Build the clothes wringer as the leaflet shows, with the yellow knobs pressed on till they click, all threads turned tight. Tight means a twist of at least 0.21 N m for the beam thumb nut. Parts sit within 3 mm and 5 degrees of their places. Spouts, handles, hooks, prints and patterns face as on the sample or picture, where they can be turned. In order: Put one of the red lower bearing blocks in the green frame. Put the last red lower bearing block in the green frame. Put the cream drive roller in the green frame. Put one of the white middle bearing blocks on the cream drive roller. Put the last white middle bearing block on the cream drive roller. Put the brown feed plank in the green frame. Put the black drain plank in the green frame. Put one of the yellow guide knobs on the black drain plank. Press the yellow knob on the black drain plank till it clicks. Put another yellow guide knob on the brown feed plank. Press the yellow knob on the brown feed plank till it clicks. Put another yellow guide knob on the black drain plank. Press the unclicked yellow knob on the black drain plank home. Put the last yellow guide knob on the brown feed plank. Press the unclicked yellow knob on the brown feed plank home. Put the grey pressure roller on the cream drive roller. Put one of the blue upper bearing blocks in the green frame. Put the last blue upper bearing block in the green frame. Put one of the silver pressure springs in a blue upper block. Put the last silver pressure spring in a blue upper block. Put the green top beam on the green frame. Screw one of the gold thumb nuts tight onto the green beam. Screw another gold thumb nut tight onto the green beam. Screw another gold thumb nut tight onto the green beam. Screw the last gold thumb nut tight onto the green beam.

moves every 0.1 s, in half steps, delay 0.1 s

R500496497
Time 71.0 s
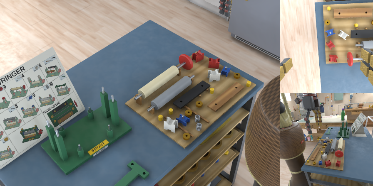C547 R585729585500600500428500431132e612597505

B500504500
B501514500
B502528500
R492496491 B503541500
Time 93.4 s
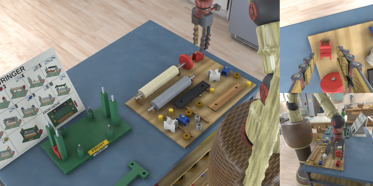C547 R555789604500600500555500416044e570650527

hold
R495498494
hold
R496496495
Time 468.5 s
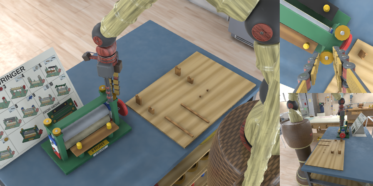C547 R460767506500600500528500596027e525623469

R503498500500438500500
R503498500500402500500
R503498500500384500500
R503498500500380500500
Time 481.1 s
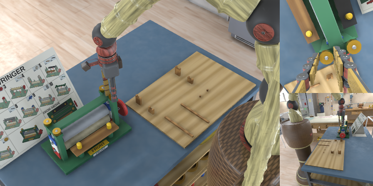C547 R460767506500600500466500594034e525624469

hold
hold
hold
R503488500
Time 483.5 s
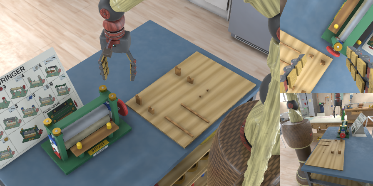C547 R470735500499600501401499510093e545604457

R521458488500460500500
R513476494499478498500
hold
R501498502
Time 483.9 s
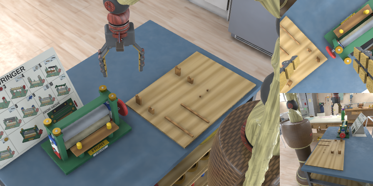C547 R473730498499600500400499491110e549602454

hold
hold
hold
hold
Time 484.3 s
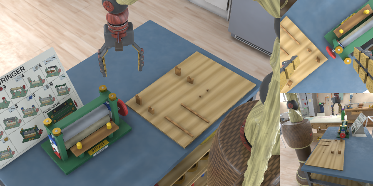C547 R473730498500600500400500491110e549602455

hold
R503498500
hold
hold
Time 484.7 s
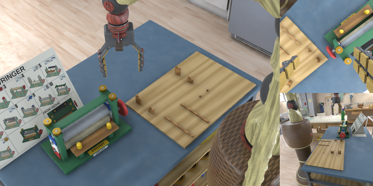C547 R473730498500600500400500492110e549602455

hold
hold
hold
hold
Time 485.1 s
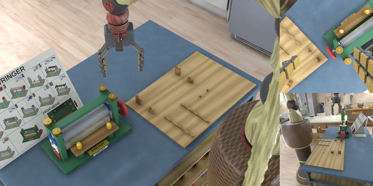C547 R473730498500600500400500492110e549602455

hold
hold
hold
hold
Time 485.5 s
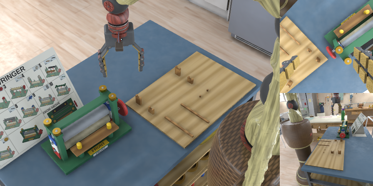C547 R473730498500600500400500492110e549602455

done
